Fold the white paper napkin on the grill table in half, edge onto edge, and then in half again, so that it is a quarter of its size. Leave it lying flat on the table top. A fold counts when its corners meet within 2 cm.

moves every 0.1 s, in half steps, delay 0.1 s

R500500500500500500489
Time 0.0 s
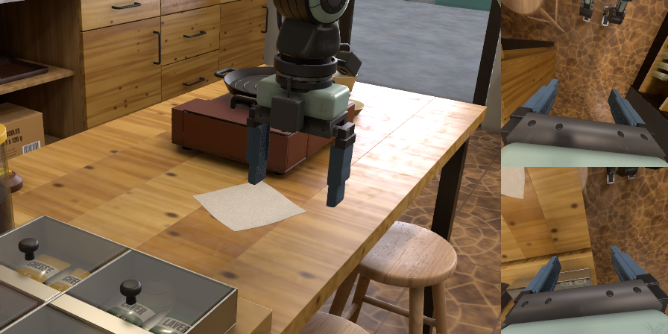C523 R517582426500600500587500450094e575500469 L592575379500600500587500450094e662503402

R498502512500502500500
R498506530500506500483
R497512556500510500500
R496518578500514500489
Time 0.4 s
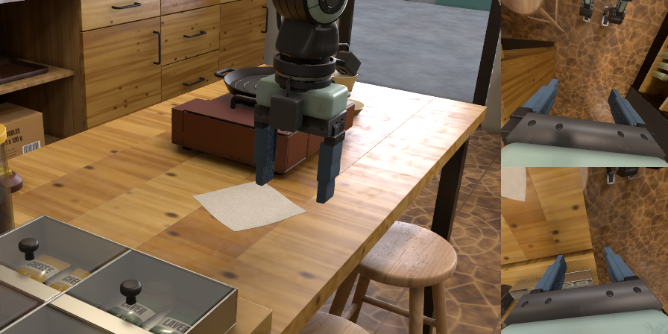C523 R517583430500600500585500448072e575500471 L592575378500600500587500450094e662503402

R495524600500516500500
R493528616500520500488
R491532630500522500500
R492536638500524500489
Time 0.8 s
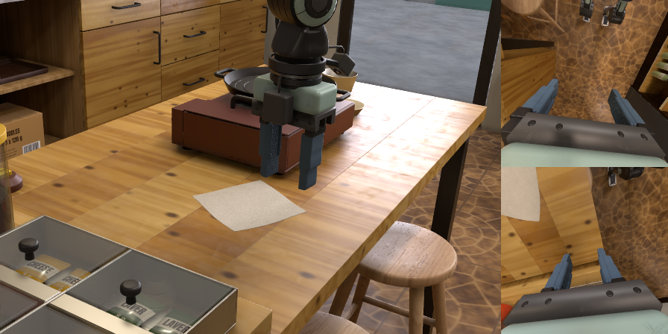C523 R516587449500600500579500439049e578497478 L592575379500600500587500450094e662503402

R491542642500524500500
R491546642500526500489
R492552636500526500500
R491558628500524500500
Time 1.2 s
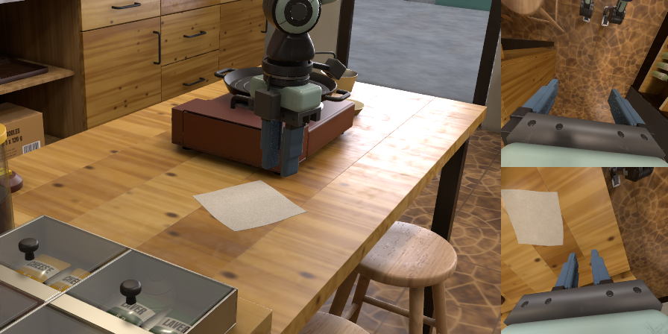C523 R514595474500600500569500427027e577497483 L592575379500600500587500450094e662503402

R493566612502522500500
R494570594502520500500
R497570566502516500500
R498564542500514500500
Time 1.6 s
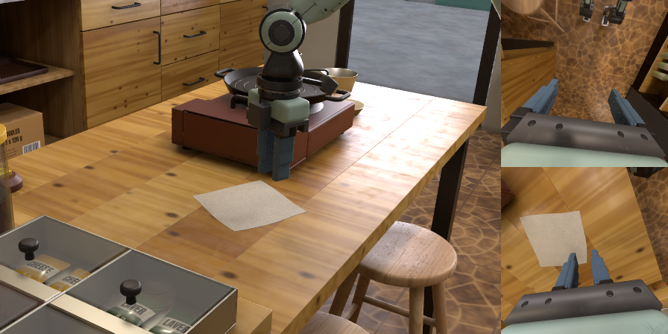C523 R513607491500600500559500419027e571501482 L592575379500600500587500450094e662503402

R499546520
hold
R500508502
hold
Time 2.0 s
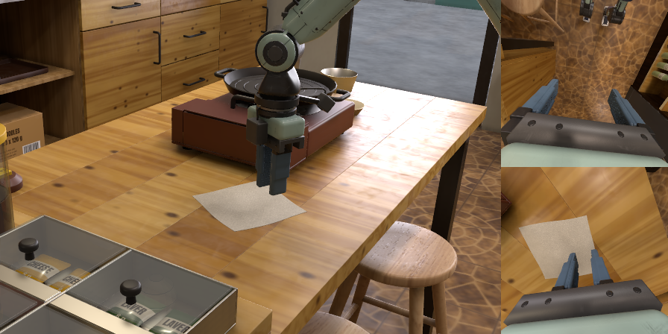C523 R513613494500600500556500417027e568504482 L592575379500600500587500450094e662503402

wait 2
R500502498
R500506498
R500510500500502500500
R500512500
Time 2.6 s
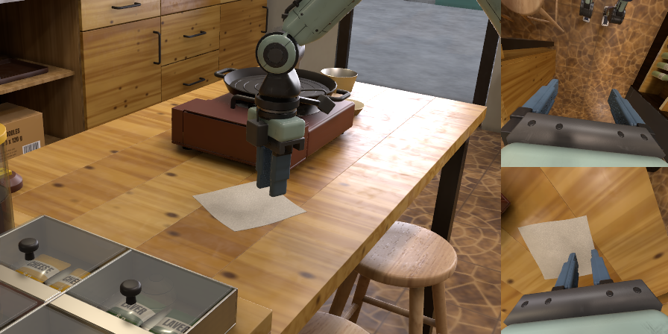C523 R513613493500600500556500417027e568504482 L592575379500600500587500450094e662503402

R500512500
R500512500
R500512500
R500512502
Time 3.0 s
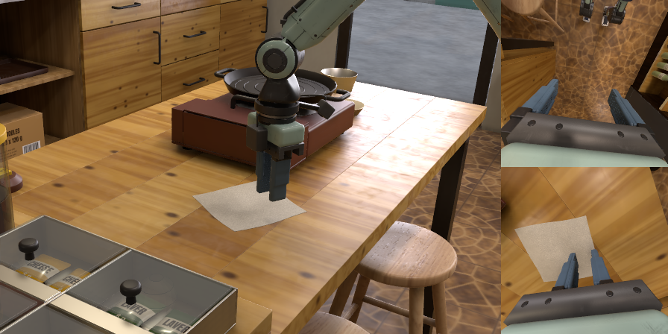C523 R513616493500600500555500417027e566505481 L592575379500600500587500450094e662503402

R500514502
R500514502500502500500
R500512500
R500512500
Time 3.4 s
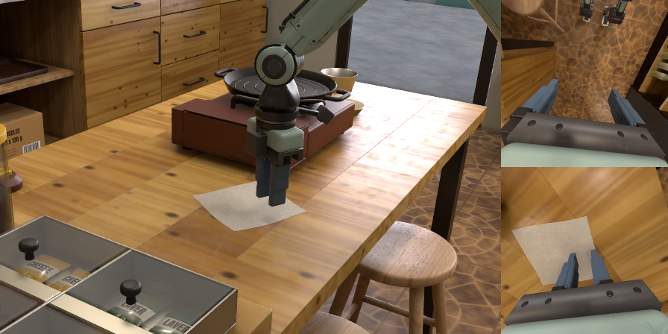C523 R513618494500600500555500416027e565507481 L592575379500600500587500450094e662503402

R500512500
R500512500
R500512500
R500512500
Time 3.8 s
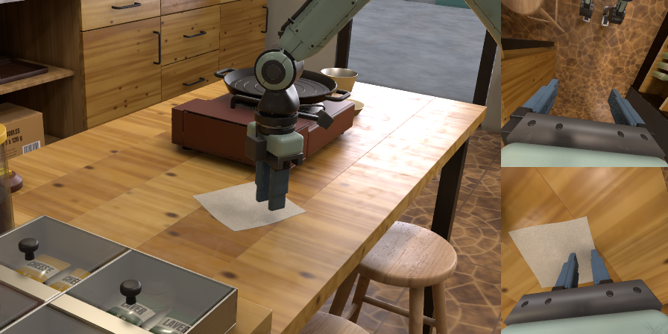C523 R513620494500600500555500416027e564508481 L592575379500600500587500450094e662503402

R500512500
R500512500
R500510500
R500512500
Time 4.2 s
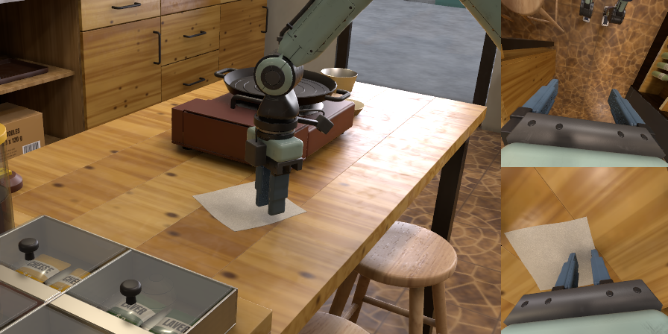C523 R513622494500600500555500416027e563509481 L592575379500600500587500450094e662503402

R500512500
R500512500
R500510500
R500510500
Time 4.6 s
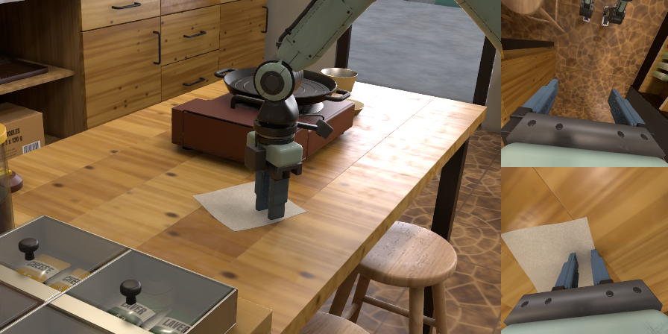C523 R513624494500600500555500416027e562510481 L592575379500600500587500450094e662503402

R500508500
hold
R500500500500500500497
hold
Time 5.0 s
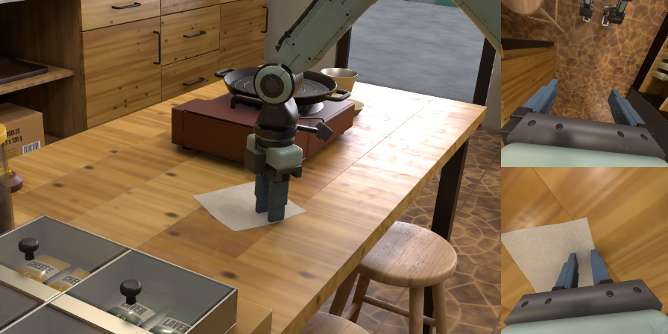C523 R513625494500600500555500416024e561510480 L592575378500600500587500450094e662503402

hold
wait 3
R507504491500498500500
R517506482500494500500
R528506469500488500500
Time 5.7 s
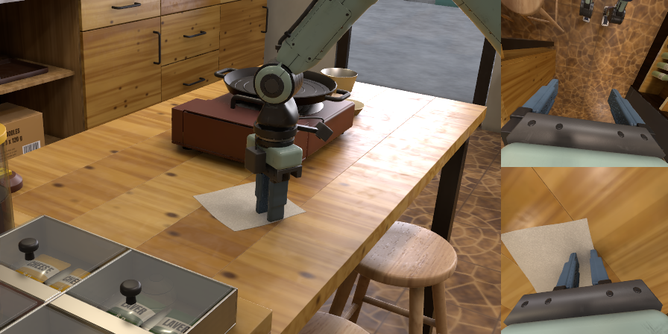C523 R514625493500600500555500417024e562510480 L592575379500600500587500450094e662503402

R539506461500484500500
R549506452500480498500
R555506447500478498500
R560506441500476498500
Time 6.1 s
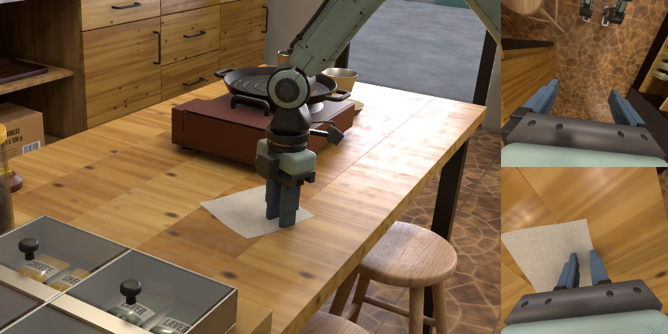C523 R520625487500600500563500422024e566506479 L592575379500600500587500450094e662503402

R565506438500474500500
R565506436500474500500
R565506436500474498500
R563506438500474498500
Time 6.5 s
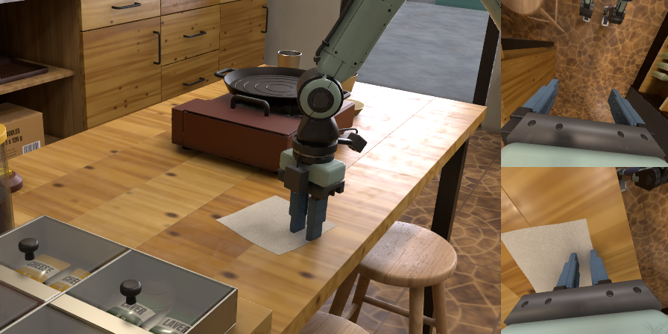C523 R530625476499600500574501432024e570502478 L592575379500600500587500450094e662503402

R560506441498474498508
R560504445497478496500
R557502449495480491521
R555502453495484491500
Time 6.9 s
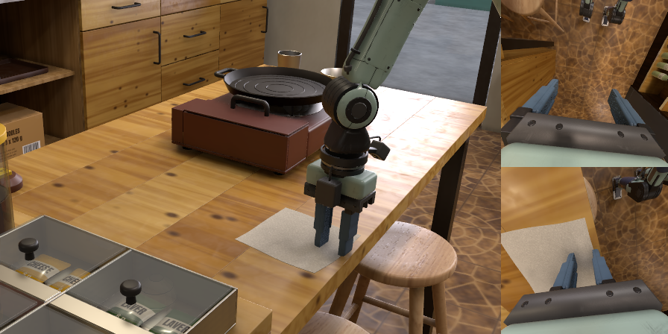C523 R540625467501600499582499443046e574500477 L592575379500600500587500450094e662503402

R548502460499486496500
R536506474505492509500
R520510487513496520500
R509512495516500528497
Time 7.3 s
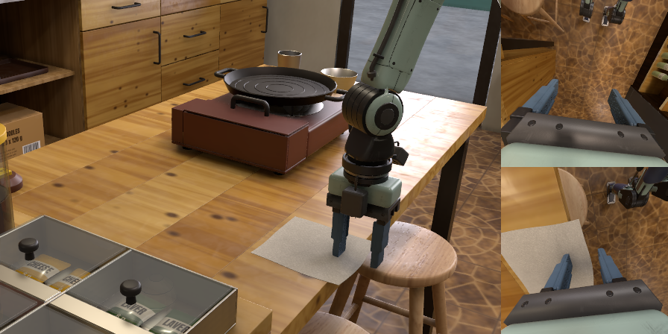C523 R547625461500600501586501449050e576498474 L592575379500600500587500450094e662503402

R504514497518500531500e529500415
R504516499518500531500
R504516499518500529500
R502512498518498529500
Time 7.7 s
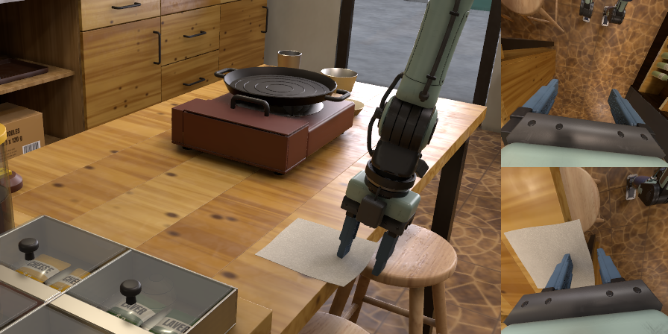C523 R547626461481597512584523451048e584499455 L592575379500600500587500450094e662503402

R500512500518498531494
R498510502520498535500
R494512503521500539500e635632336
R494512503525500542500e632642370
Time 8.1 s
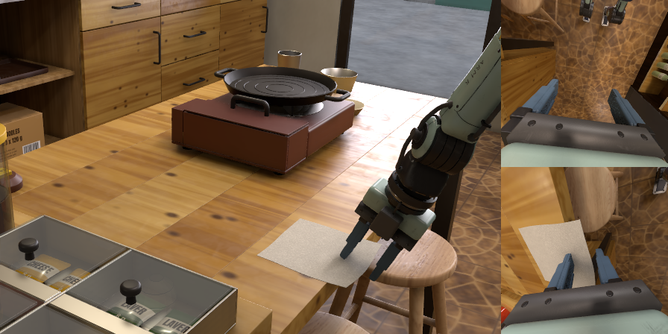C523 R547627461464591521579542454043e601510429 L592575379500600500587500450094e662503402

R491510505524500544495
R489508505526498546500
R489508505523498541494
R491504505517500526500
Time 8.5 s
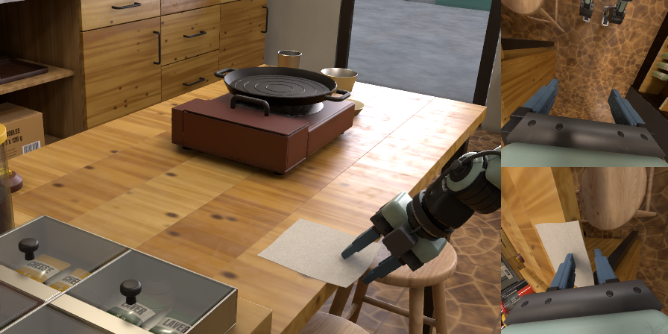C523 R545628462439571535561570464033e631542407 L592575378500600500587500450094e662503402

R494500503507500511500
R489488505
R487474506
R487462506
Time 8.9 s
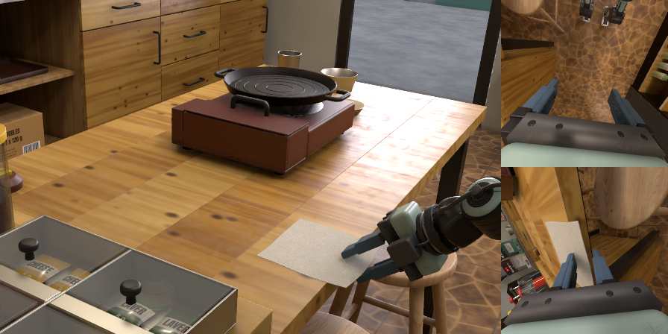C523 R544627462434564538556577468032e634545406 L592575379500600500587500450094e662503402

R487464504
R490476503
R494490501500500500468
hold
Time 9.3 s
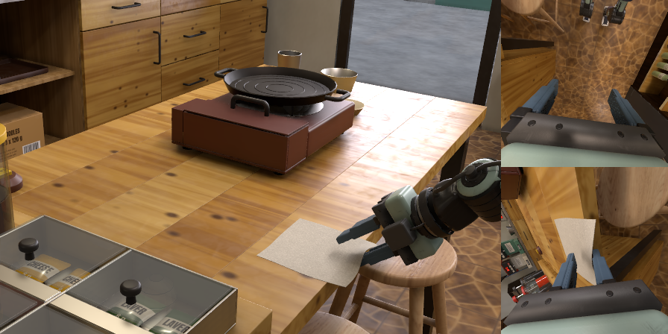C523 R542622463434565538556576467032e632540408 L592575379500600500587500450094e662503402

hold
hold
hold
hold
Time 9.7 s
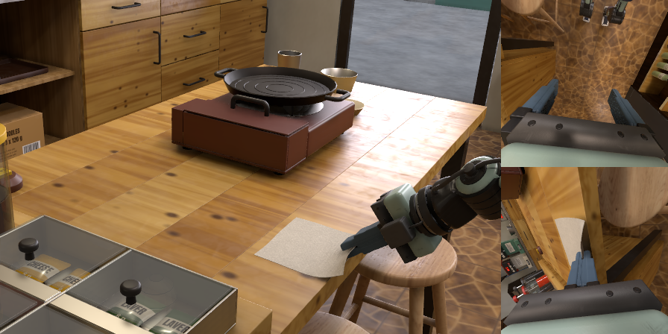C523 R542622463434564539556576468002e632540408 L592575379500600500587500450094e662503402

hold
hold
hold
hold
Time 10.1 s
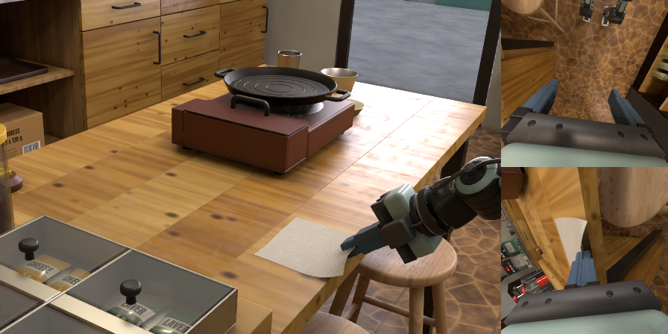C523 R542622463434564538556576468002e632540408 L592575379500600500587500450094e662503402

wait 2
R500498500500500498500
R498492498492500485500
R495486495484500472500
R493480495477502461500
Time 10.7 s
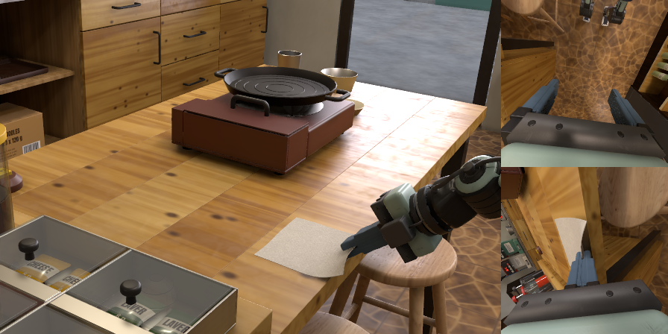C523 R542621463437568537559573466002e626531411 L592575378500600500587500450094e662503402

R492482497477500461500
R494484501477500461500
R494484503477500463500
R494484503479500463500
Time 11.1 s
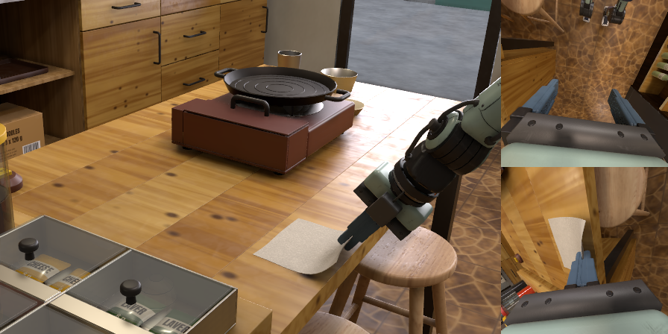C523 R541618462453584528572555458002e609509427 L592575379500600500587500450094e662503402

R494486503477500463500
R495490505477500461500
R495490507475502458500
R495488507476502456500
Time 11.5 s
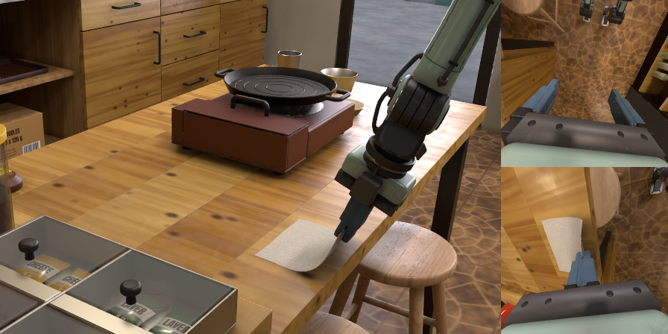C523 R540616463473595516582531453002e589494463 L592575379500600500587500450094e662503402

R493484505474502456500
R494486503472500454500
R491490505470498452500
R489492505468498449500
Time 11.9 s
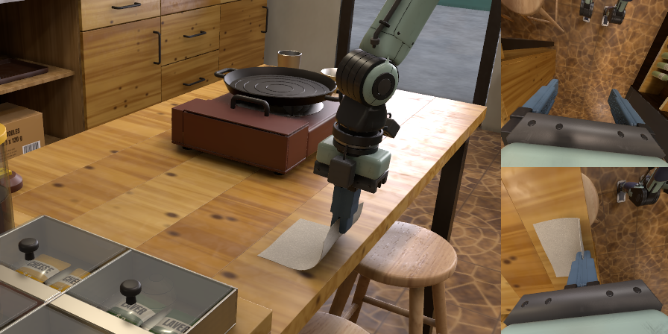C523 R539613465503600500586498449002e580496477 L592575379500600500587500450094e662503402

R487494506465500445500
R481498510460500436500
R474502515457500432500
R469508520458500434500
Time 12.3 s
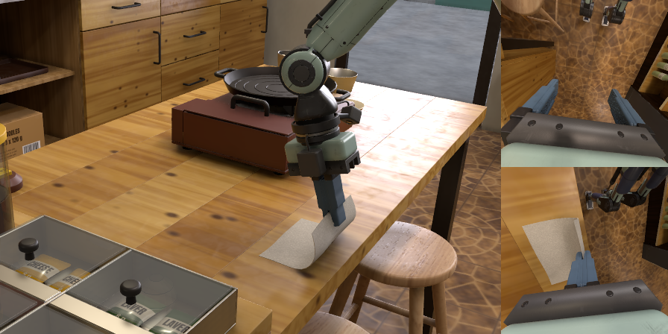C523 R537612466531594484580465452002e570504470 L592575379500600500587500450094e662503402

R464512526465502447500
R462524529477502463500
R460532529485502478500
R460540525492500487500
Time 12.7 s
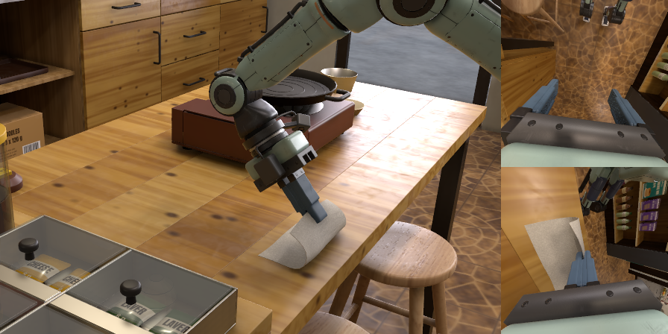C523 R529615470561571465561430464002e549531470 L592575379500600500587500450094e662503402

R467538520495500491500
R480526512
hold
hold
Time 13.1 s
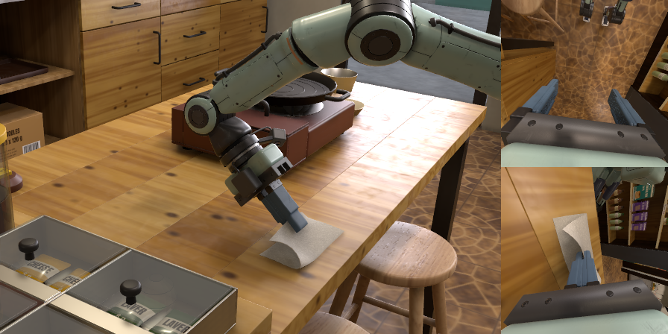C523 R524621473564567463558426466002e545540473 L592575379500600500587500450094e662503402

hold
hold
hold
hold
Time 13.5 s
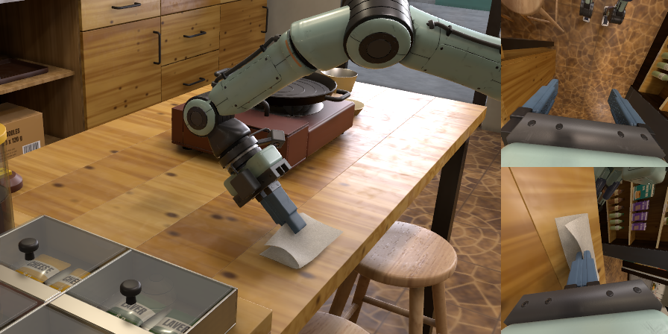C523 R524621474564567463558426466002e544540473 L592575379500600500587500450094e662503402

R504494499500500500512
R506488497500500500522
R504486497502500502500
R500486500
